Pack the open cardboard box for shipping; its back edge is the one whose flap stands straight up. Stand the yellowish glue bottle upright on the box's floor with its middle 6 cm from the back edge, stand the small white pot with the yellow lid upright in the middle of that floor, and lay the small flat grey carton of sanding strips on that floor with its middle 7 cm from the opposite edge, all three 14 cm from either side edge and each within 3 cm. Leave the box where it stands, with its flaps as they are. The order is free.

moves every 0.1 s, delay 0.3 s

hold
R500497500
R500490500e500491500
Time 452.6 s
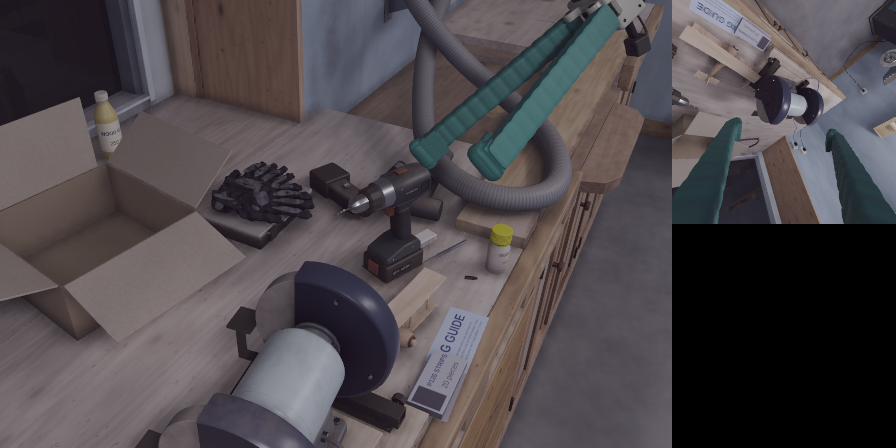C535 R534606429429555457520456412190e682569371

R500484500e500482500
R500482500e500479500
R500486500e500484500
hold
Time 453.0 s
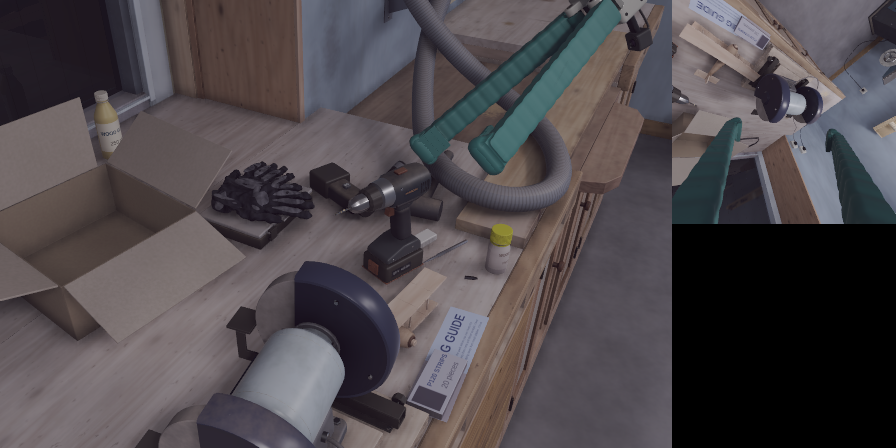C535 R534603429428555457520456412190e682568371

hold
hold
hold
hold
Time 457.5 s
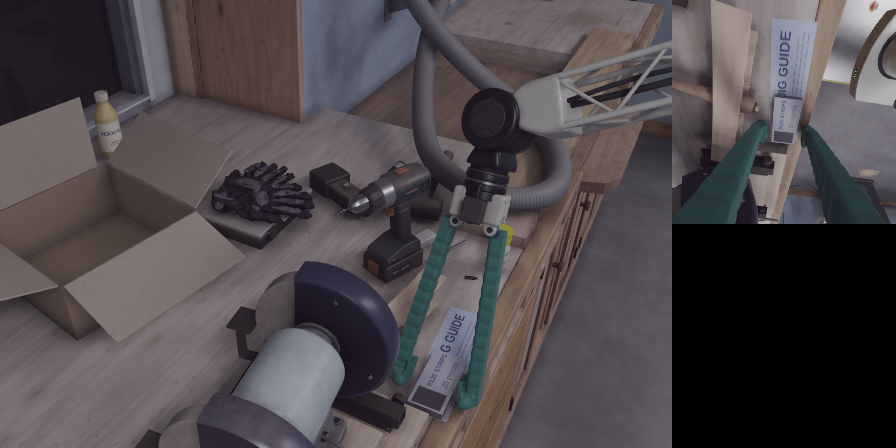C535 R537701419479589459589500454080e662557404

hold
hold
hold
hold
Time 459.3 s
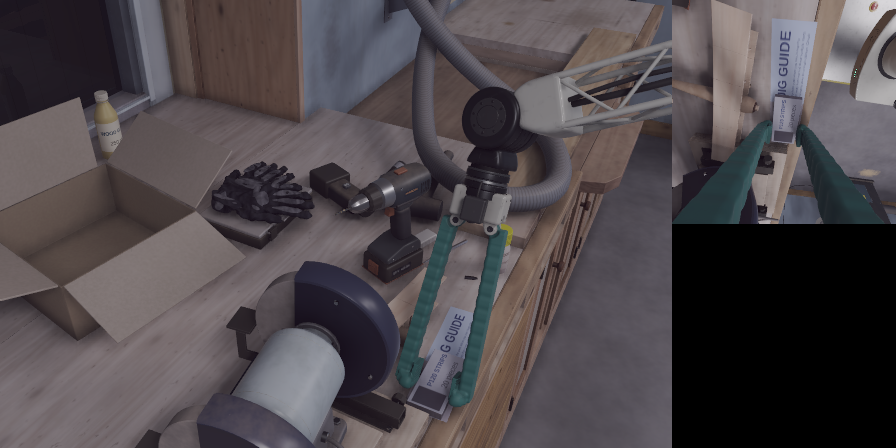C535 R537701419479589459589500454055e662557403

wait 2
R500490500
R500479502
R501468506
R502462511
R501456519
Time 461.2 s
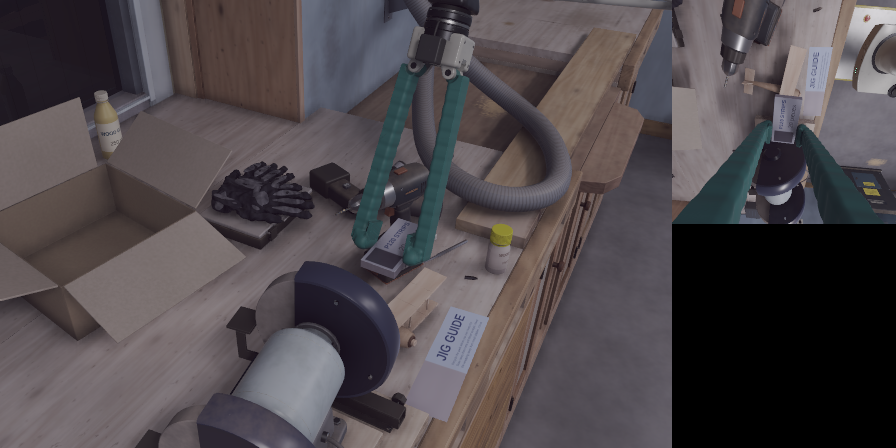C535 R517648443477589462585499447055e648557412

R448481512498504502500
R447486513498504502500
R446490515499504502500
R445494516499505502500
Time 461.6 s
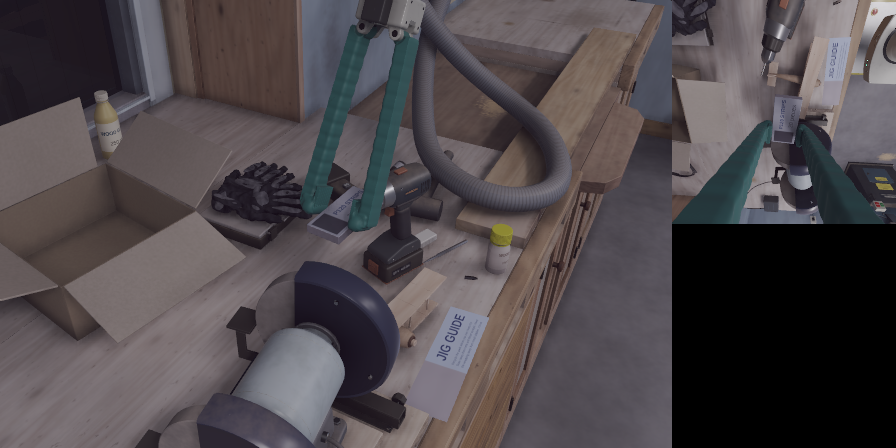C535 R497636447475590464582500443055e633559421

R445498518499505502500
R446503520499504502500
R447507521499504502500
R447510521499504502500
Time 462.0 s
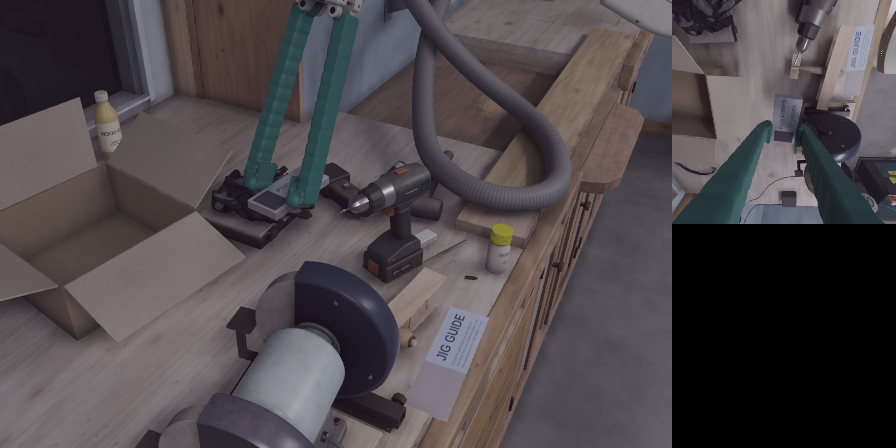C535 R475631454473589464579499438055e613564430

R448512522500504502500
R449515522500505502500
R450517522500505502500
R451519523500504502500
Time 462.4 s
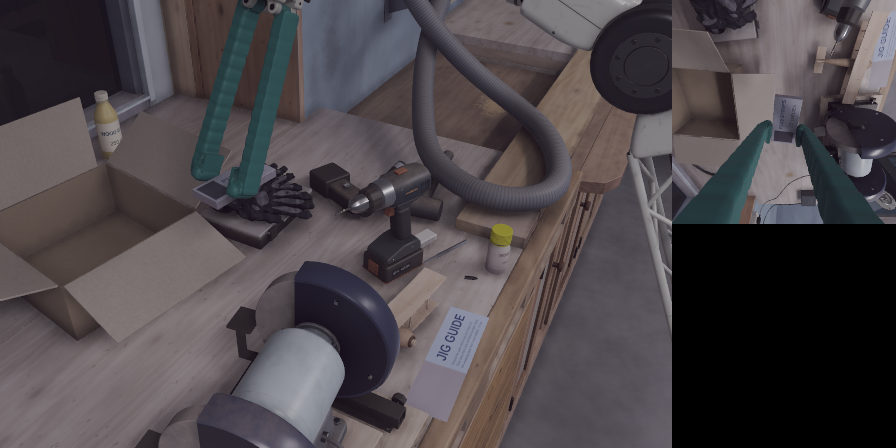C535 R453633463471589465576499434055e593573441

R452521522500504502500
R453524521500504502500
R454525521500504501500
R456528520500504501500
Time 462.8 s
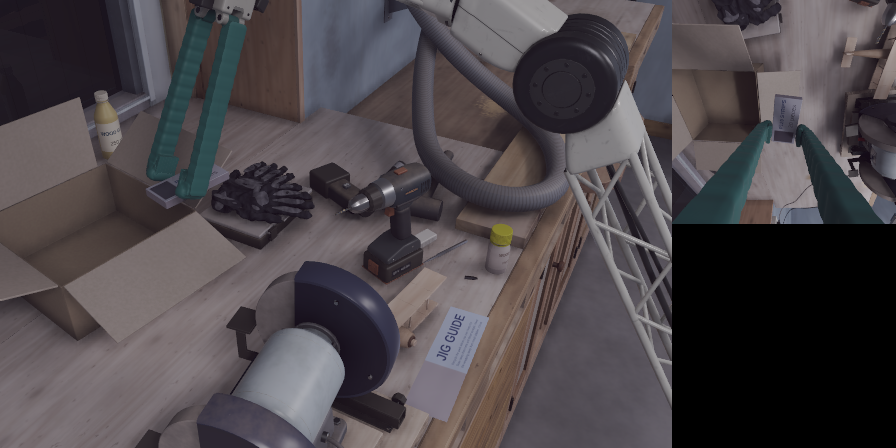C535 R432640473469589468572500430055e573585450

R457531518499504502500
R459534515499504502500
R461537513500503501500
R466540508500502501500
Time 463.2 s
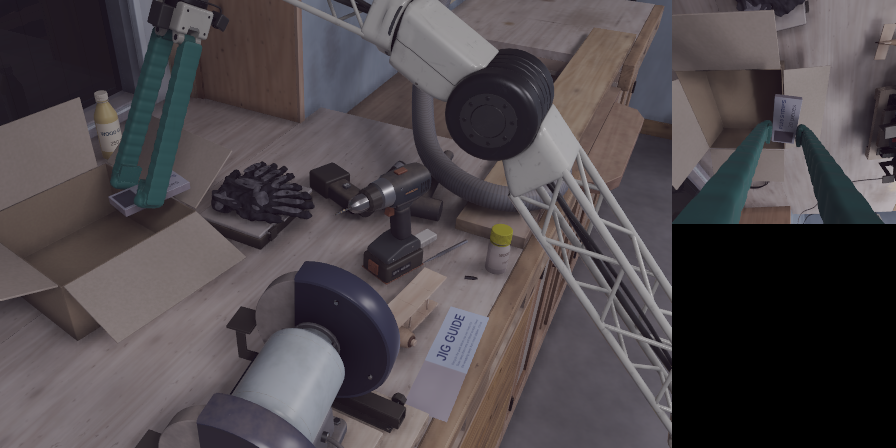C535 R412651482468590469568500427055e554600459

R472540505500502501500
R479538502
R485536500
R492530499501501501500
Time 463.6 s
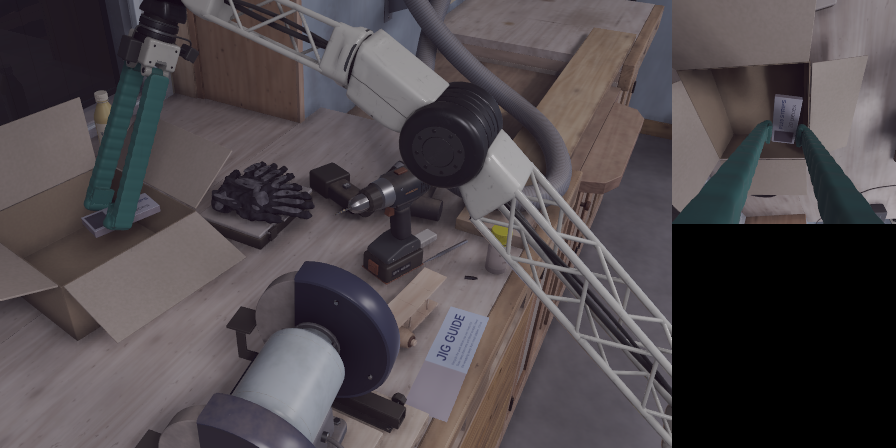C535 R396667487466589470565499424055e541614464

R496524499
R499514499
hold
hold
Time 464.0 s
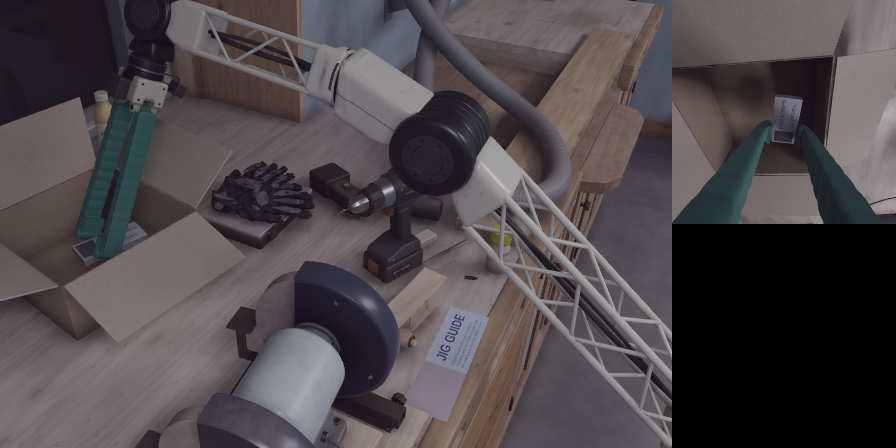C535 R389682488465589470564499423055e539616464

hold
R501508499
R502516499
R502521499
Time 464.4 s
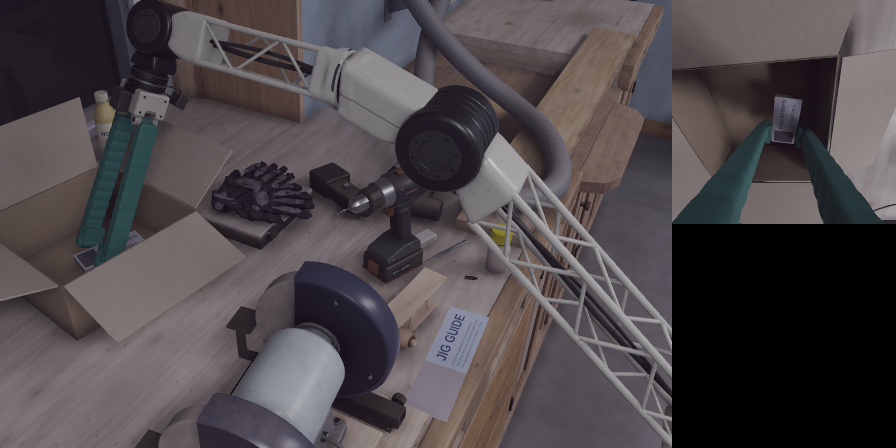C535 R389686488464589471564500423055e540614463

R501520500
R501519499
R501516499501500500500
R500511500
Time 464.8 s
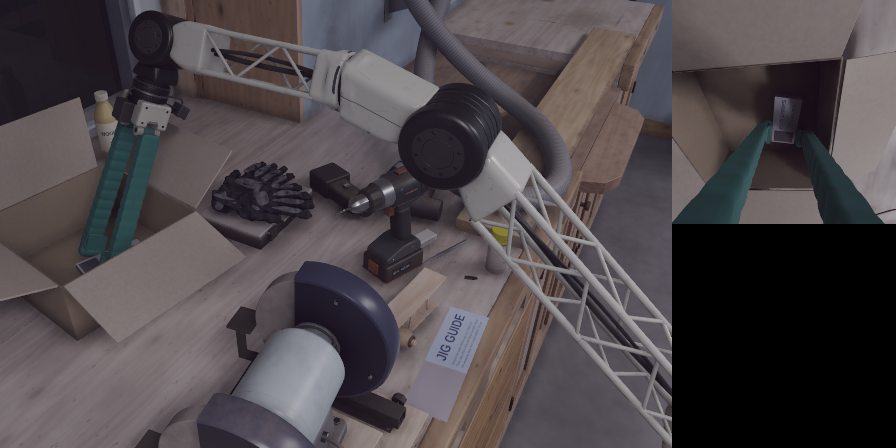C535 R389692487465589470564500423055e542613462

R500508500
R500504500
hold
R500501500
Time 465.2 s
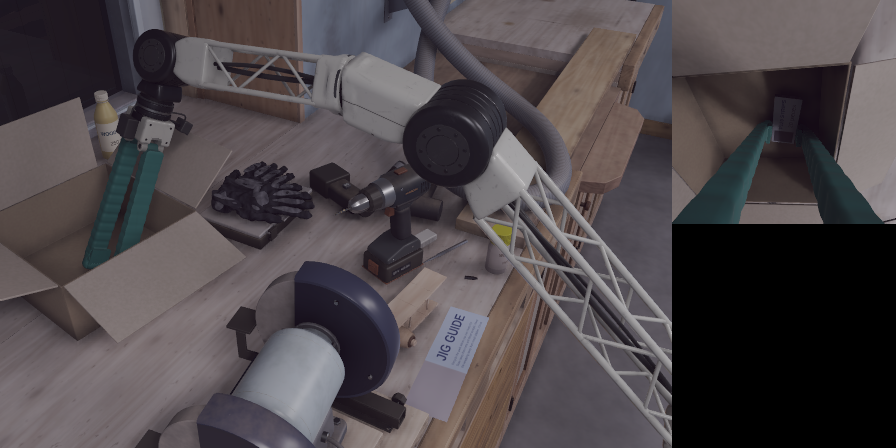C535 R389699487464589471564500423055e543611462

hold
R500501500500500500519
hold
R500500500
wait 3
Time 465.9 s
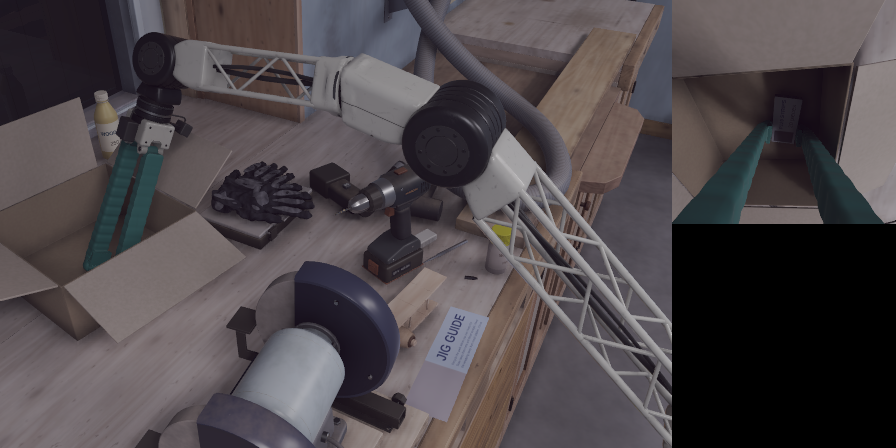C535 R389700487465589471564500423055e542612462

hold
hold
hold
R501488501
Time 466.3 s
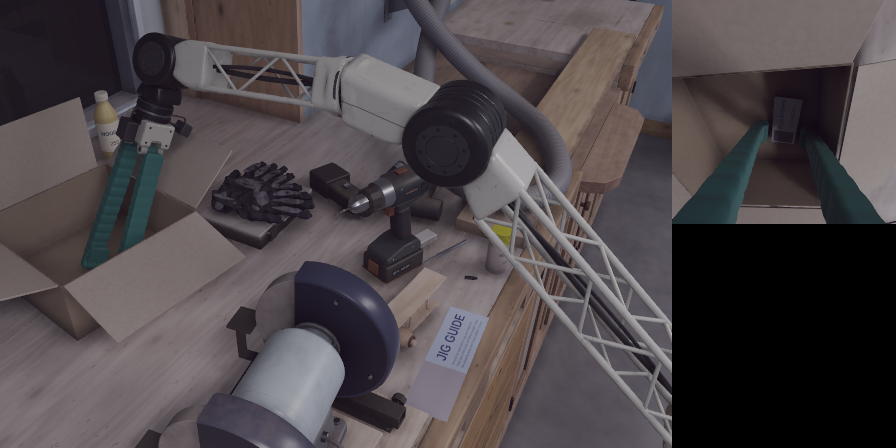C535 R389700487464589471564500423074e543611462

R503476503
R508466509
R511462515
R516459523
R520461529500499500500
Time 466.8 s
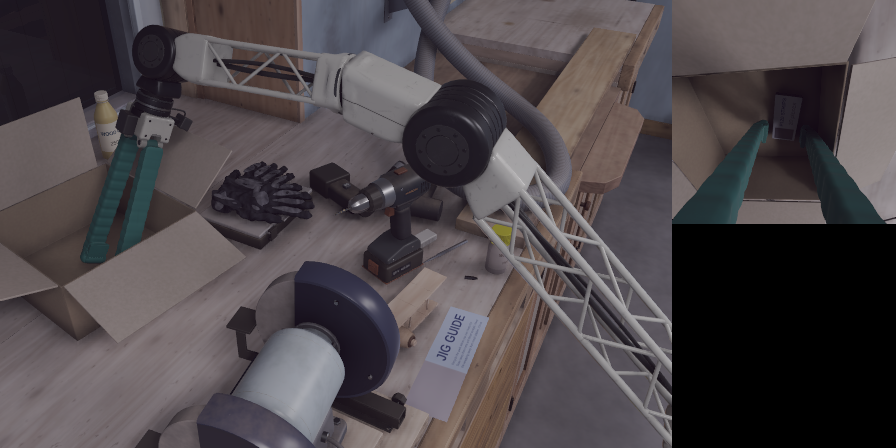C535 R390695487464589471564500423074e543611462

R522463534501499501500
R522464535502498502522
R521463536504494504500
R519463534507491506500
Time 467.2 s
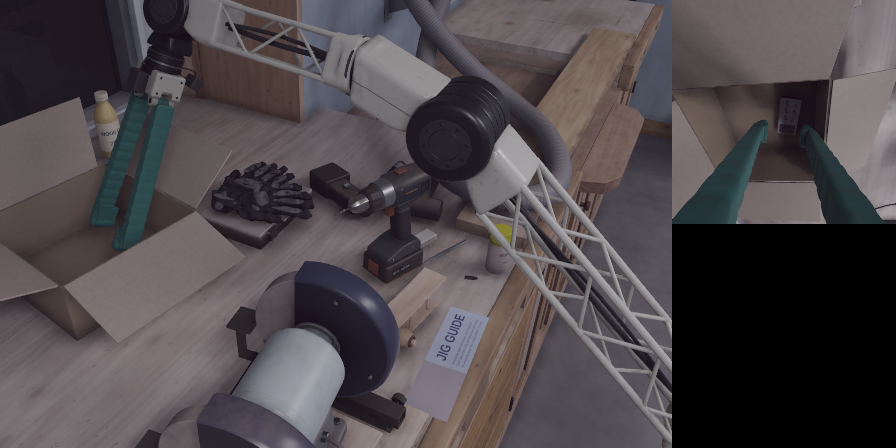C535 R396678496464589472564501423074e545612467

R516462531510489509500
R513461528512487511500
R510464528514486511500
R506468526515487510500
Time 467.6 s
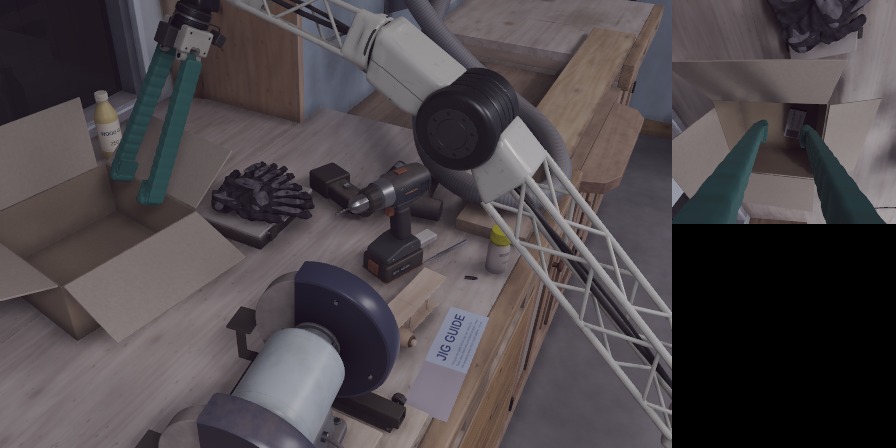C535 R405663511461588474569510429074e550610473

R505468526516487510500
R503471529517487510500
R501473531517487510500
R499476533517488509500
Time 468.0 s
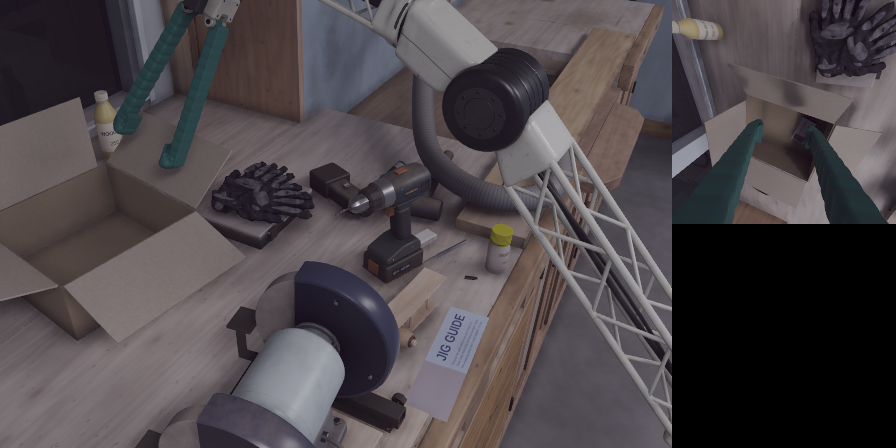C535 R410647523452586482578533448096e560603473

R497481536518488508500
R495483537518488508500
R493488539519489508500
R493492541519489508500
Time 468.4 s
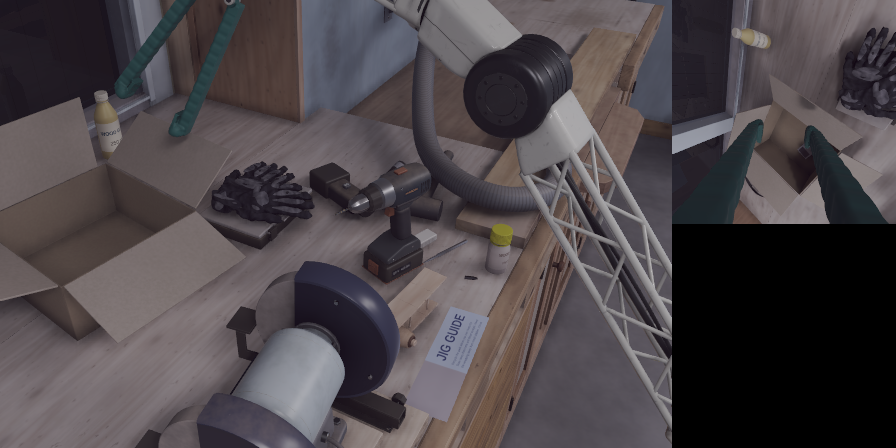C535 R411636536443582492580554475096e567598473

R492496540519490508500
R491501541520490507500
R490503539521490506500
R489505539521491505500
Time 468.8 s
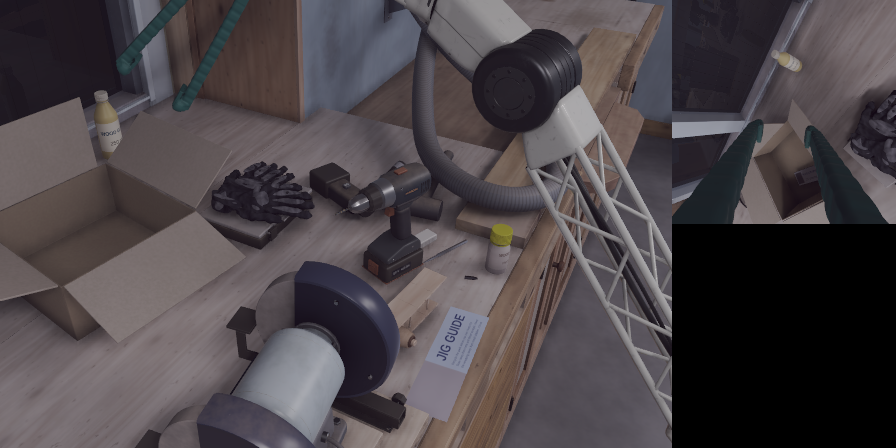C535 R409630552435576501576565505096e571597476

R487508538521492505500
R487510537521492505500
R487513537521492504500
R486516536522492504500
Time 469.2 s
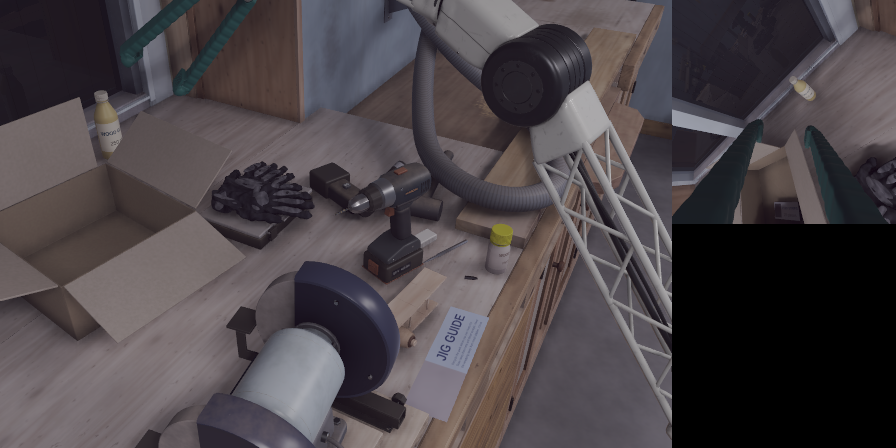C535 R405632570428569511568564536096e574595478

R485518534522493503500
R484520532522494503500
R482523529522494502500
R481525526523494502500
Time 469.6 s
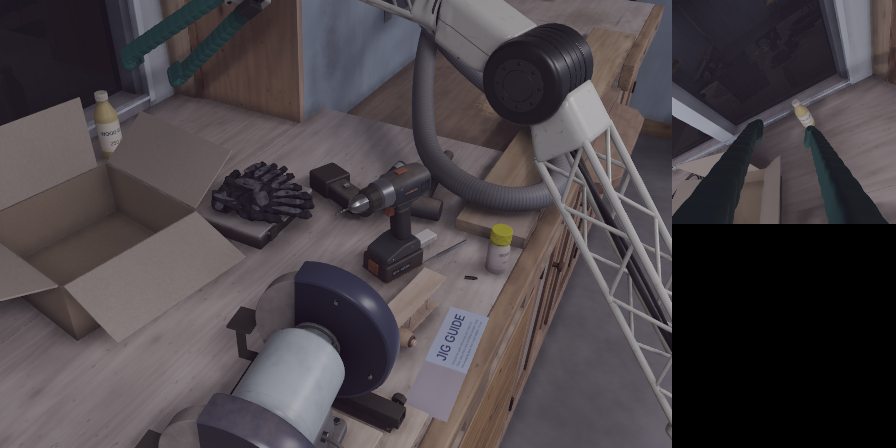C535 R399637585423560520557552563096e575596480

R478529524523495501500
R477533521522496501500
R475538517519497500500
R475540513516498500500
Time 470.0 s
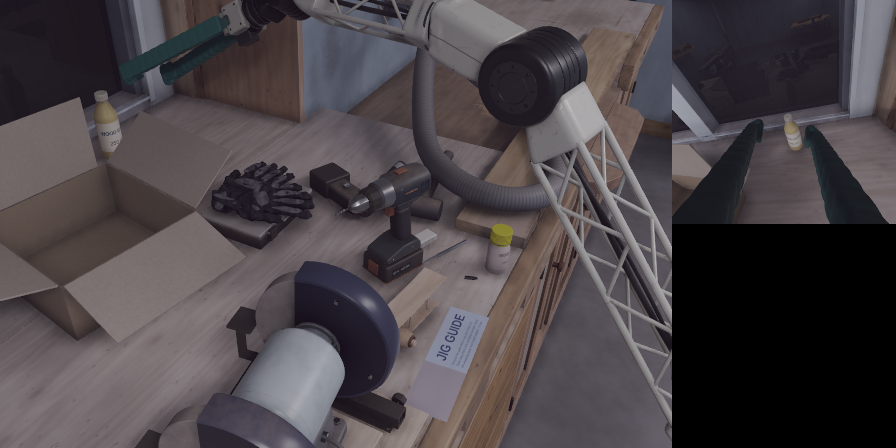C535 R392646598419550529548530582096e573598482

R475538506511499500500
R478533501506500501500
R482527497503500501500
R486523497
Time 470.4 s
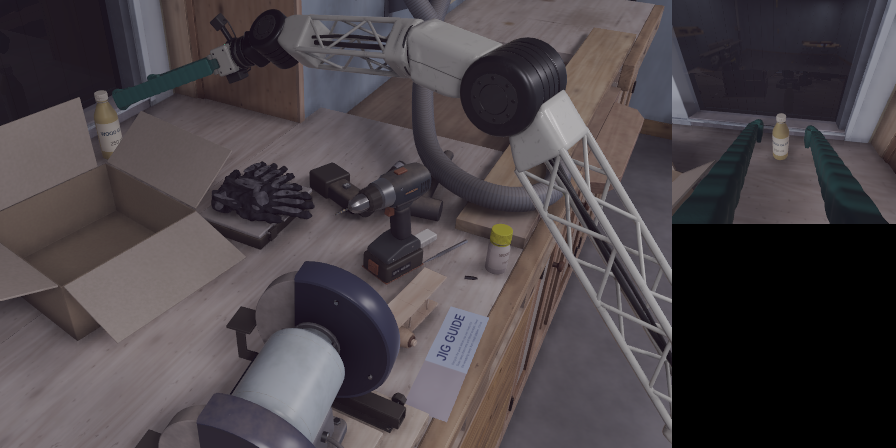C535 R382661606417542537543505590096e567604484

R492513498
hold
hold
hold
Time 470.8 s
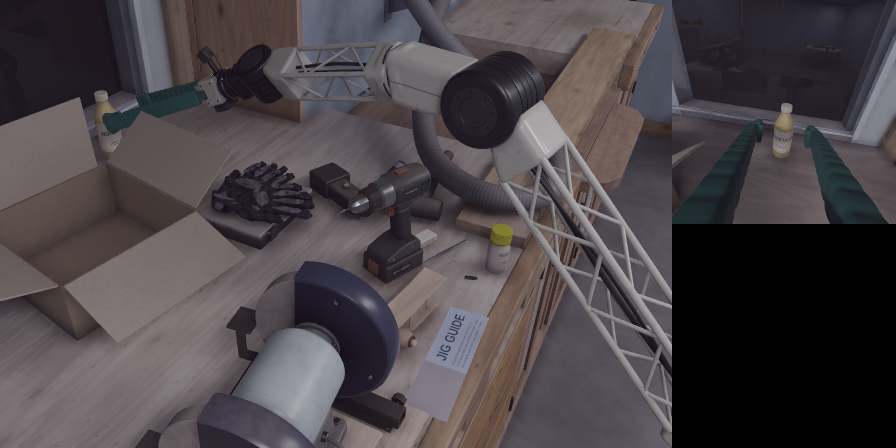C535 R374674606417539539542500591096e560609485

R492504504500500500488
R483507509
R475513513
R474510513
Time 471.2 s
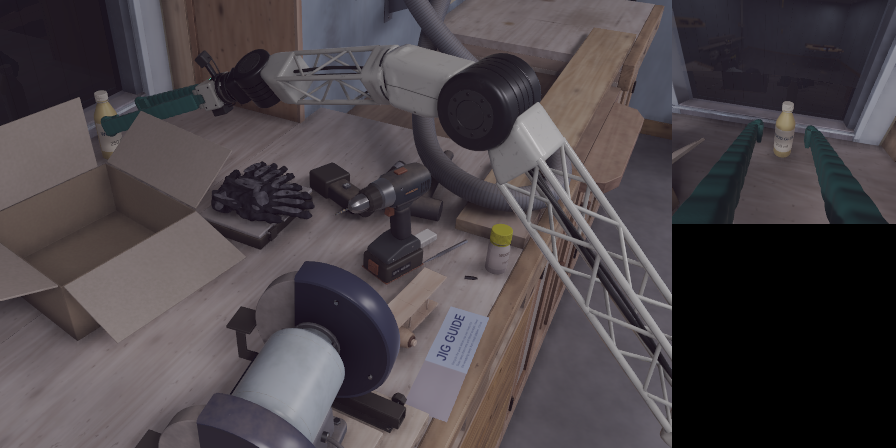C535 R373674606417539539542500591096e560610485

R475510512
R477508510
R482506507
R486505505
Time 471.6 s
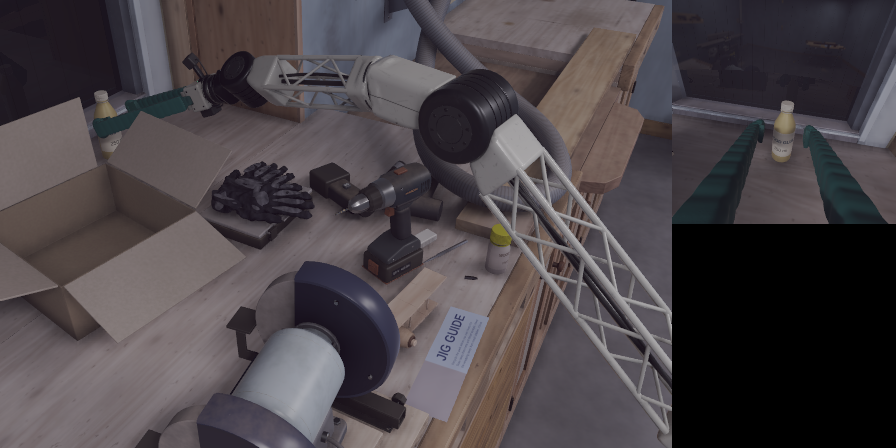C535 R365679611417540539542500591086e552620490

R493501503
hold
hold
R500499500501500500460
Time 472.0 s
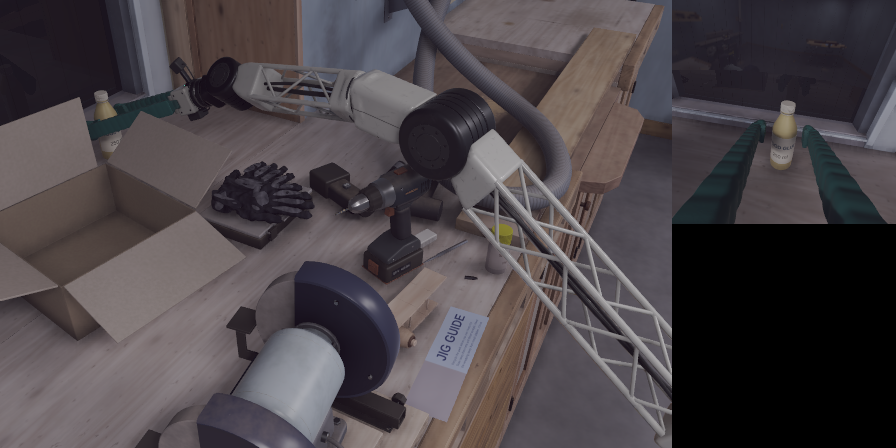C535 R357682614417540539542500591084e546629494

R499500500500500500460
R500499500500500500460
hold
hold
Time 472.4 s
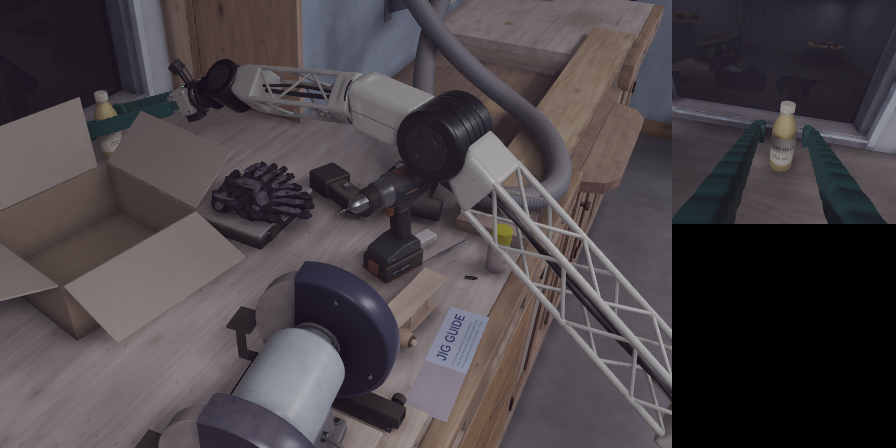C535 R356682615417539539542500591084e545629494

R500500500500500500460
R500500500500500500460
R500500500500500500460
R500500500500500500460
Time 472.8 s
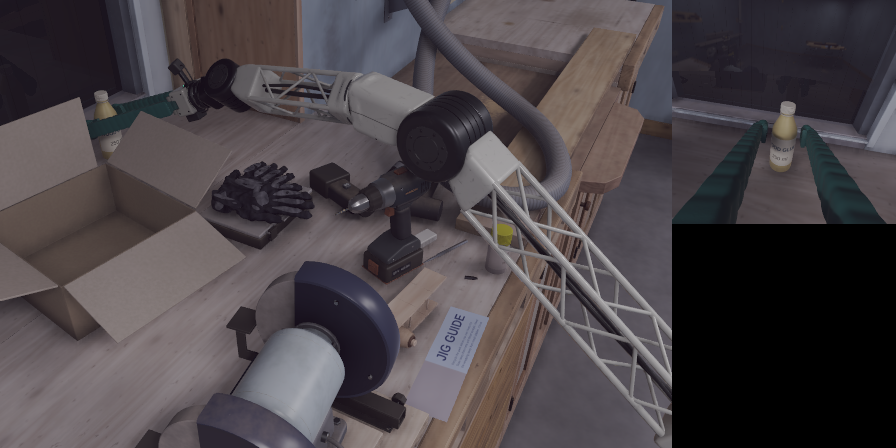C535 R356682615417539539542500591071e545629494

R500500500500500500490
R500500500500500500490
R500500500500500500490
hold
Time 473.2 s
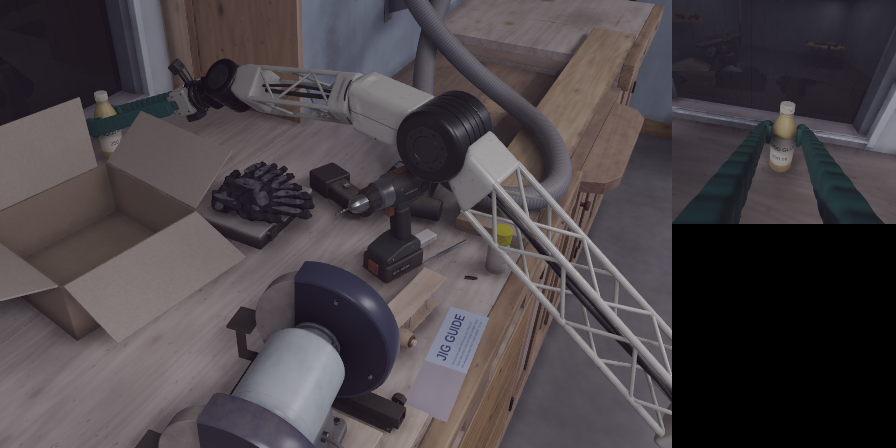C535 R356682615417539539542500591054e545630494

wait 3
R500490499
R501479499
R504465497
R507457494
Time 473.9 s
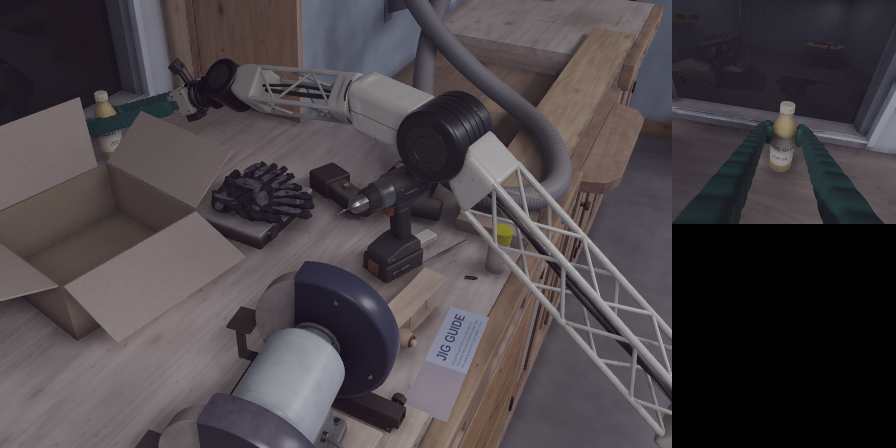C535 R356682615417539539542500591053e545630494

R511451490
R514448486
R518448482500501501500
R520452479500502500500
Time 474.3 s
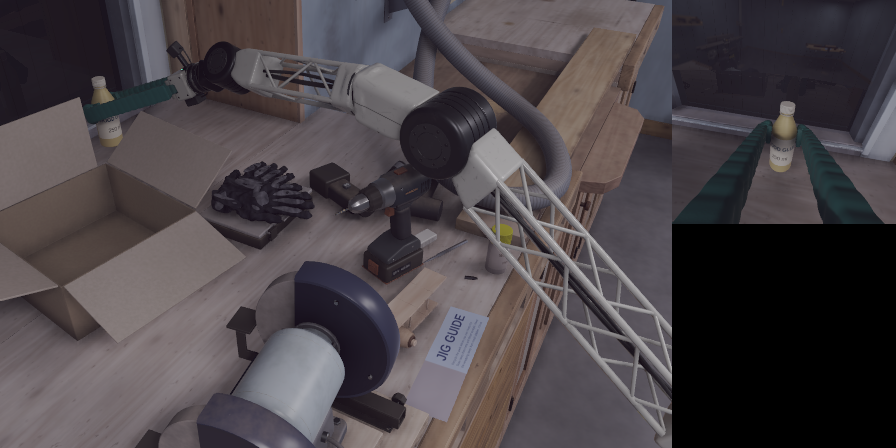C535 R358670613417539539542500591053e547627493

R523453476500503500500
R524456474500504499500
R524458471500504499500
R524461468499503499500
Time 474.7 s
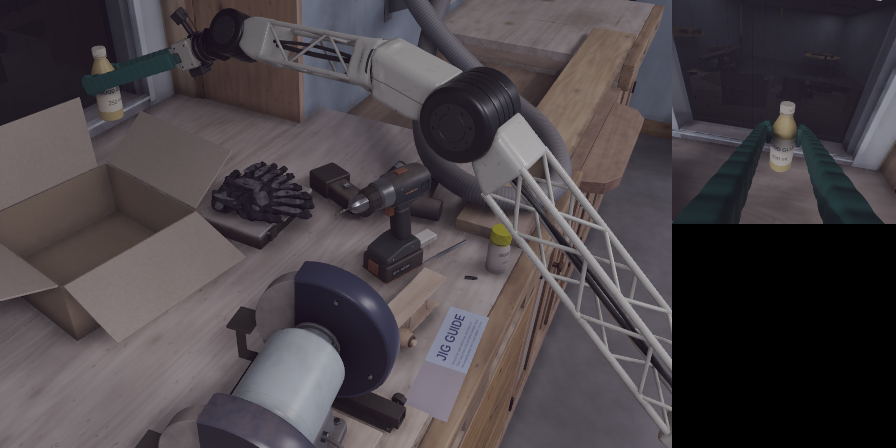C535 R365649606417538540544500590053e554614485

R525464465499503499500
R525468461500503499500
R524474456500503498500
R524481453499503498500
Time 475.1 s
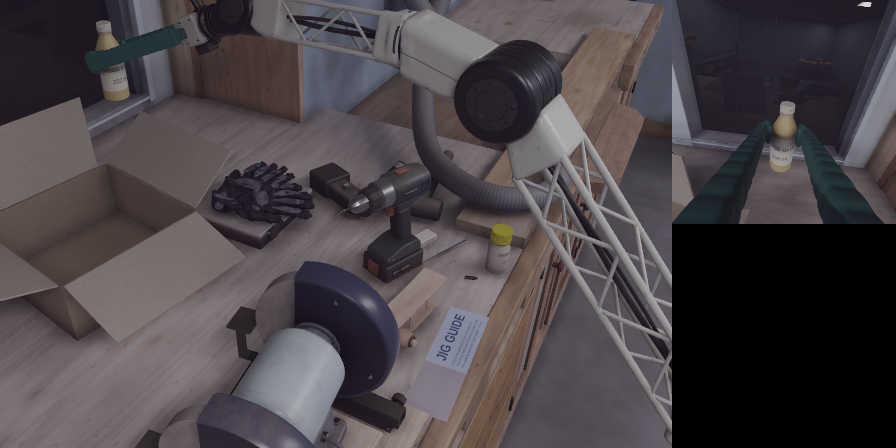C535 R374631594419538545548500588053e565599472

R522488451499503499500
R519495449499503499500
R513503448499503498500
R507509449498503498500
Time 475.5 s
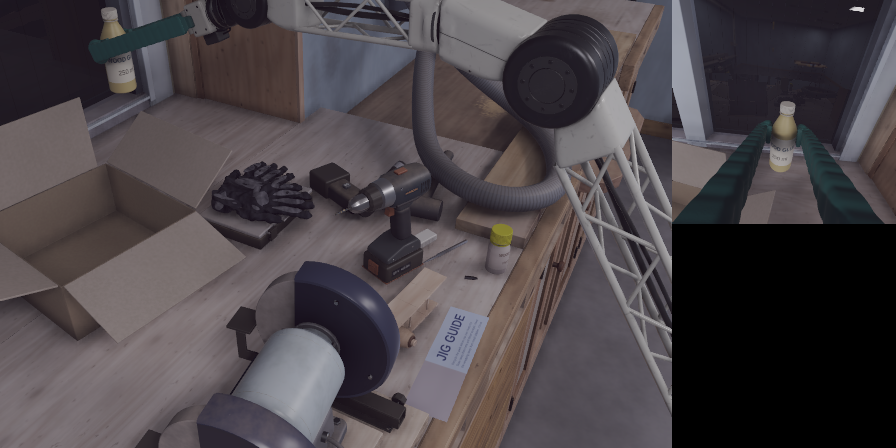C535 R385620576421538548552499585053e577585456

R499515452498503498500
R493519455499503499500
R486525458499503499500
R480528459500503500500
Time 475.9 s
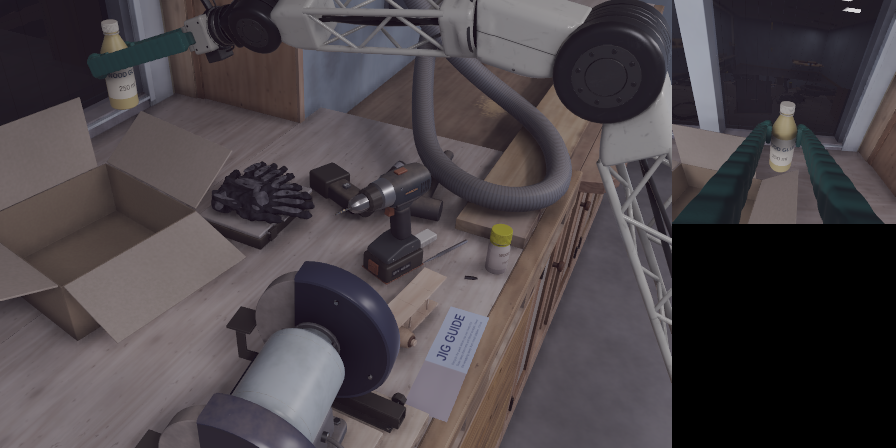C535 R390621554423538552556500583053e586576442

R476531461499503499500
R473532463499502499500
R473533467499501500500
R473533470500501501500
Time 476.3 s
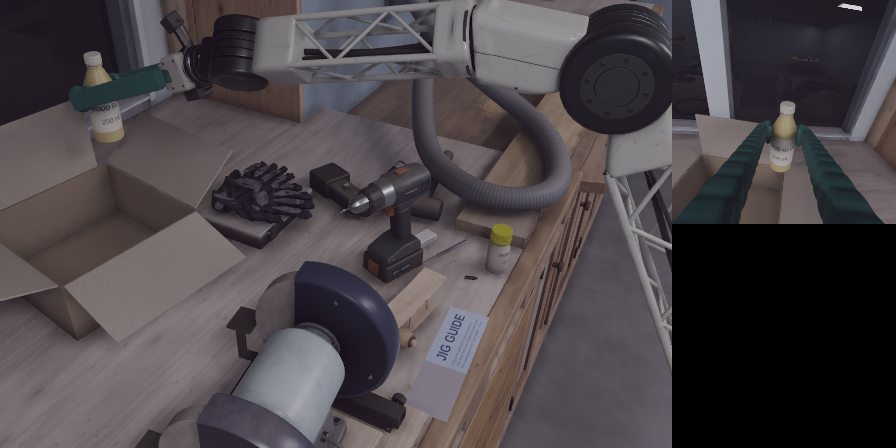C535 R385631536426538556560500580053e583576433

R476531475
R479529479
R485526486
R490525490
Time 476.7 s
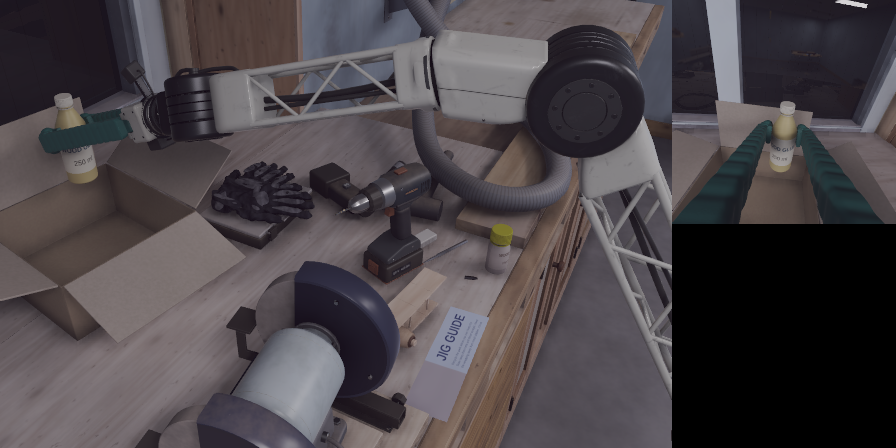C535 R373645521428539558563500578053e571581428

R496516495
R499506498
hold
hold
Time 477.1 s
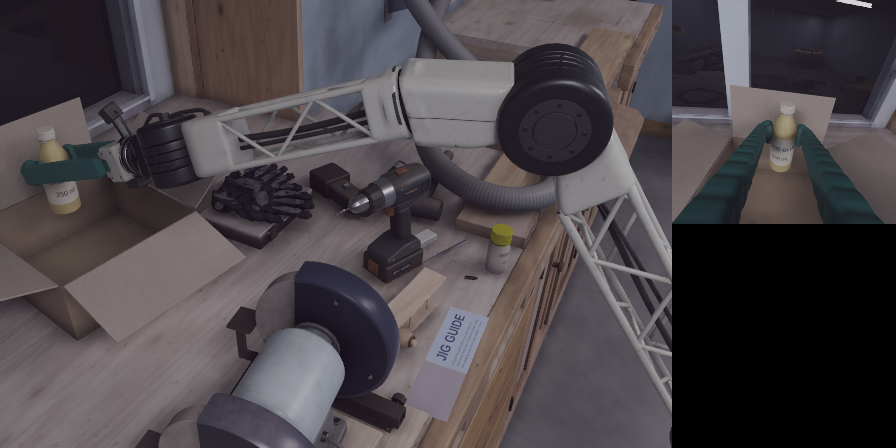C535 R365657515428539558563500578053e563586426

hold
R501509500
R500519500
R500527500
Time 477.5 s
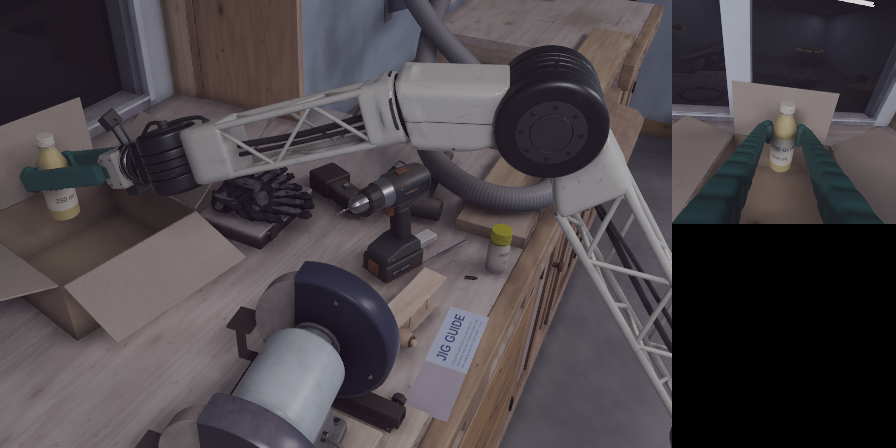C535 R365658514428539558563500578053e563586427

R501529500
R501528500500501499500
R501526500
R500522500
